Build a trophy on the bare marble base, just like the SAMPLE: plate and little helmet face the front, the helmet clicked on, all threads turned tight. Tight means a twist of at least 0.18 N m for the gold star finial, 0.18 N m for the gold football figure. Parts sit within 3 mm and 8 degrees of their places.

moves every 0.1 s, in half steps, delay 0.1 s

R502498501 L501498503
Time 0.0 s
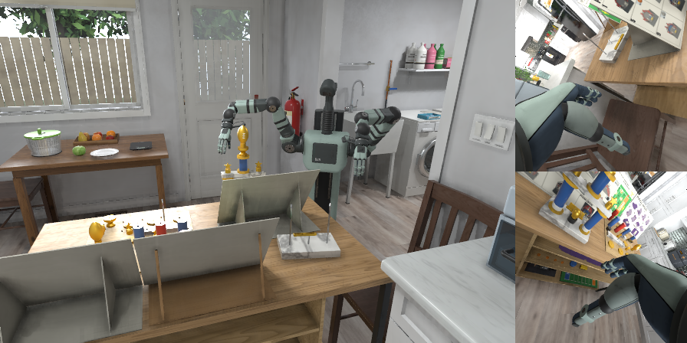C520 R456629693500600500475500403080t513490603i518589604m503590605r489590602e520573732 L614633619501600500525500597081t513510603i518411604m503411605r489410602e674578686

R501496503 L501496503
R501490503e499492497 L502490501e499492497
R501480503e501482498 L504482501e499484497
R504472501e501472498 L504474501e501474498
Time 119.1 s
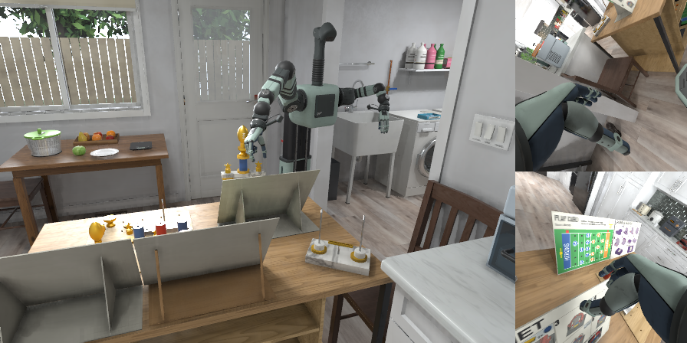C520 R498595555527593475431500427033t512507605i512571605m505537562r492534556e526522645 L686614754501600500514500599081t513510603i518411604m503410605r489410602e654570830

B486438504
B486435504
B486434504
B486435503
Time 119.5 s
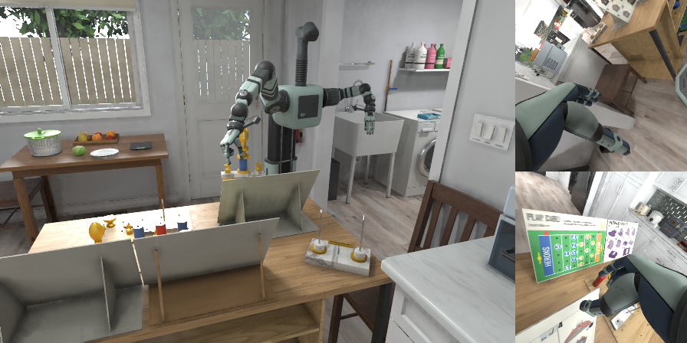C520 R476595545527593475432500427033t512507605i512571605m505537562r492534556e503521636 L662614747500600500513500599081t513510603i518411604m503410605r489410602e628570822

B486438503
B487442503
B489448503
B490455503
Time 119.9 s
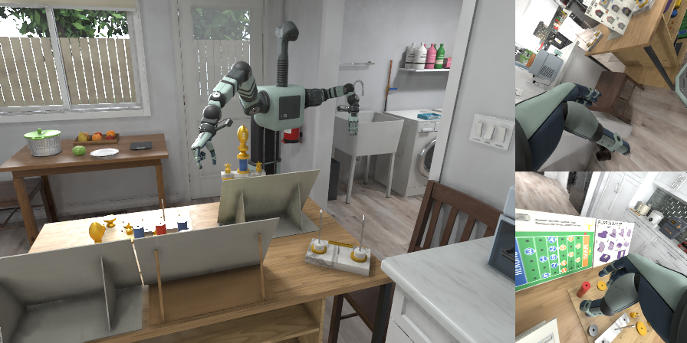C520 R452596535528593475433501426033t512507605i512571605m505537562r492534556e478521627 L635614738501600501512499599081t513510603i518411604m503410605r489410602e602570814

B492462503
B494471502
B496482501
B498492500
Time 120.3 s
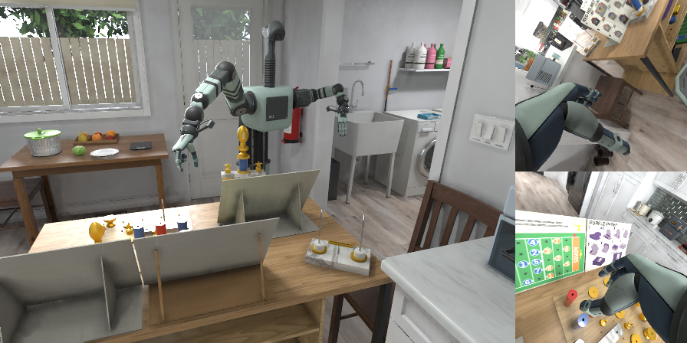C520 R437596528528593476433501425033t512507605i512571605m505537562r492534556e463521620 L619614733501600500511499599081t513510603i518411604m503410605r489410602e586570808

hold
hold
hold
hold
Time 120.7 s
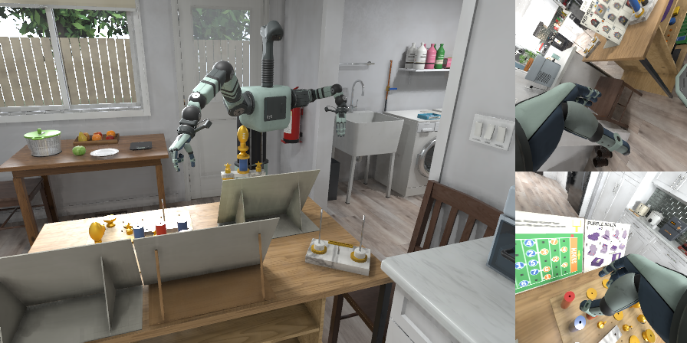C520 R437595528528593475434500425033t512507605i512571605m505537562r492534556e462521620 L618614733500600500511500599081t513510603i518411604m503410605r489410602e584570807

hold
hold
hold
hold
